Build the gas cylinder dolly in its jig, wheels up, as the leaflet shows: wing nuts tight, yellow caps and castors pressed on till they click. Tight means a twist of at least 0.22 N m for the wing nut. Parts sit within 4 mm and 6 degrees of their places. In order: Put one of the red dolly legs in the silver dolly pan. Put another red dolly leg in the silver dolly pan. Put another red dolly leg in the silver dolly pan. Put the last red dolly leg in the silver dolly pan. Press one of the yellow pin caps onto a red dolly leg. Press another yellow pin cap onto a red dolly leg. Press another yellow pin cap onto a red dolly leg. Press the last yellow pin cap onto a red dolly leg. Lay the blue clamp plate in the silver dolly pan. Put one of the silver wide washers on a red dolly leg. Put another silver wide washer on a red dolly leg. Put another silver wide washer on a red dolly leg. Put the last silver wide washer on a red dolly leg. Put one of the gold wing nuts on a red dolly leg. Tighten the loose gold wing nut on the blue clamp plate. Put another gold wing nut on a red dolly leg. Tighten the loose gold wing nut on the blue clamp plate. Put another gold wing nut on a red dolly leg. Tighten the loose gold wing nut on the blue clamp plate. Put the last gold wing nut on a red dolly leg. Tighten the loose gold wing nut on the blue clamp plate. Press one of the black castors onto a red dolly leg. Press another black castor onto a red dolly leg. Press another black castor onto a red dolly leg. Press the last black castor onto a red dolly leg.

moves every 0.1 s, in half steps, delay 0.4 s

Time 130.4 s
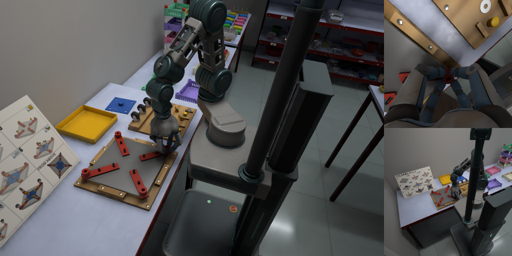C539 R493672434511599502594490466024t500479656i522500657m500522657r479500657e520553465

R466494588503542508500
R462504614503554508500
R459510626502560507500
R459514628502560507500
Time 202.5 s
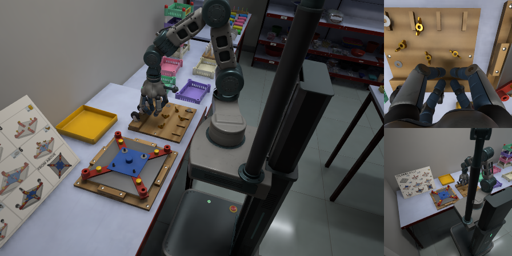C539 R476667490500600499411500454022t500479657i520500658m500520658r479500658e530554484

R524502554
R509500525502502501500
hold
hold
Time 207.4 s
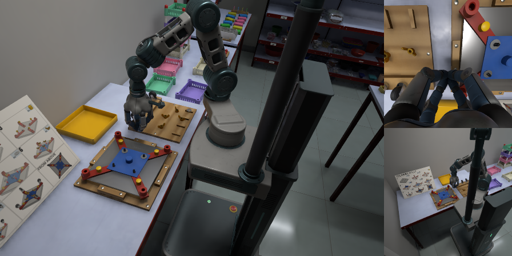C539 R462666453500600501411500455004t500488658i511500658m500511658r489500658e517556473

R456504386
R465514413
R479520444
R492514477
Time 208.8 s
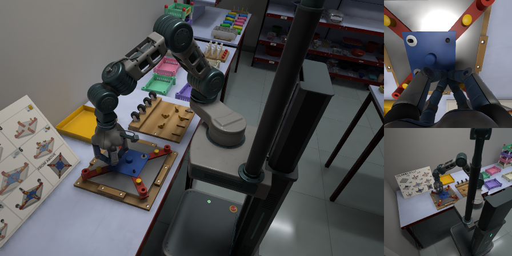C539 R446668410500600500411500455004t500488658i511500658m500511658r489500658e494565448

R500512500t500510495i485500491m500485491r515500491
R500510500t500509495i486500492m500487492r514500492
Rt500507496i489500494m500489494r511500494
R500504500m500490494
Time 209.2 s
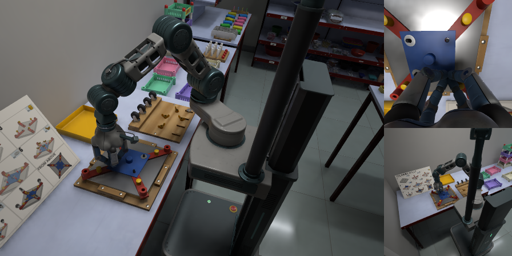C539 R446669409500600500411500455004t500488658i511500658m500511658r489500658e493566448

hold
hold
hold
R500502500t500505497i492500495m500493495r508500495
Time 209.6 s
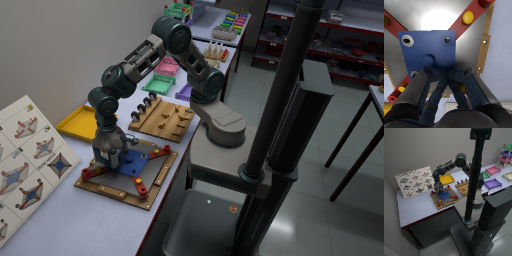C539 R446671409500600500411500455004t500488658i511500658m500511658r489500658e493566447

R500500500t500500499i499500498m500499498r501500498
Rt500496500i505500499m500505500r495500499
Rt500495501i506500500m500507501r494500500
hold
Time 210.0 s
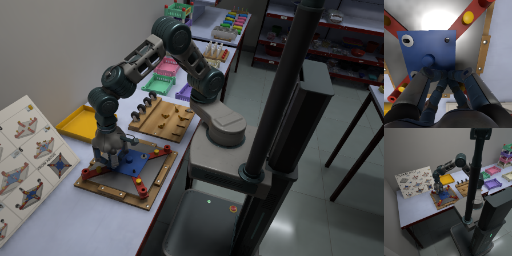C539 R446671409500600500411500455004t500488657i511500658m500511658r488500658e493566447

Rt500498500m500503500
hold
hold
hold
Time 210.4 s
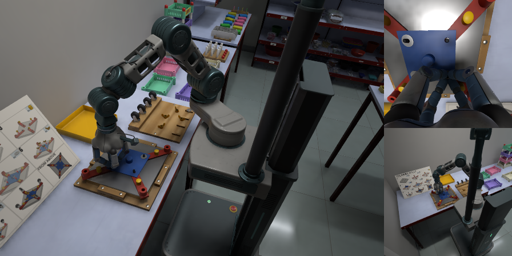C539 R446671409500600500411500455011t500485657i515500657m500514657r485500657e493566447

R500496500
R500482500
R501464503
R515462521500504500500
R531474547500510500500
R554488577501518498500
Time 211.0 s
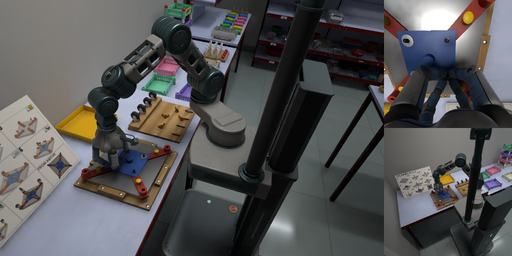C539 R446671409500600500411500455016t500483657i517500658m500517657r482500658e493566447

R567496597501522498500
R575502609500524500500
R577504612500524500500
R578504612501524498500
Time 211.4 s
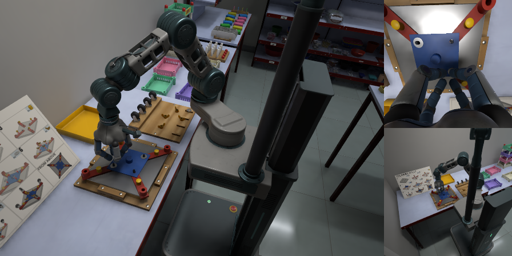C539 R448665414499600500409499458016t500483657i517500658m500517657r482500658e498562452

R577502612501524498500
R577502612501524498500
R577504610501524498500e586490542
R577504610501524498500
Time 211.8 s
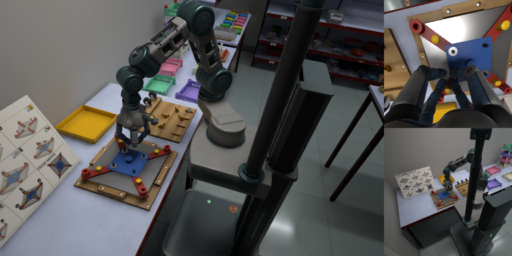C539 R463665435499600500404499473016t500483657i517500658m500517657r482500658e513556465

R577504612501524498500
R575504611500524500500e581496519
R575504611500524500500e578502509
R579502610503524499500e569502505
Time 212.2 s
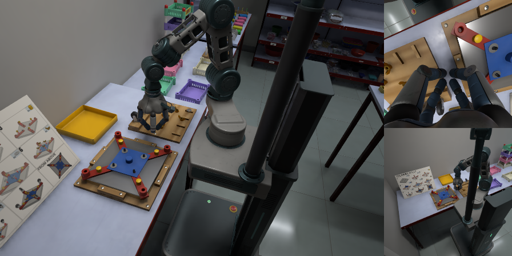C539 R479665459500600500400500490016t500483657i517500658m500517657r482500658e531552476

R577502612503524499500e557502503
R574504608501524498500e545502505
R573502604501524498500
R559502585502518501500
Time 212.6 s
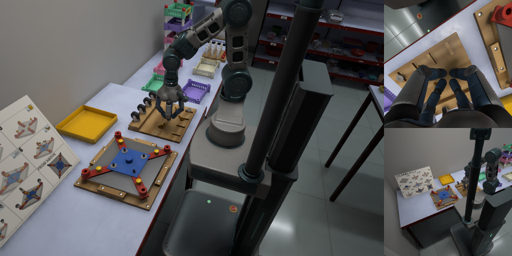C539 R495666482499600499400499508016t500483657i517500658m500517657r482500658e548552480

R541502561502512501500
R524502533503508499500
R508500512501504498500
R499500502
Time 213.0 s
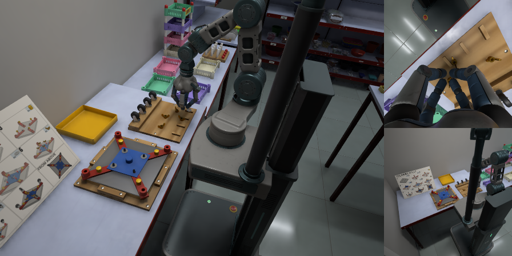C539 R510667504500600499403500525016t500483657i517500658m500517657r482500658e558552482

hold
hold
R500514500
R500530500
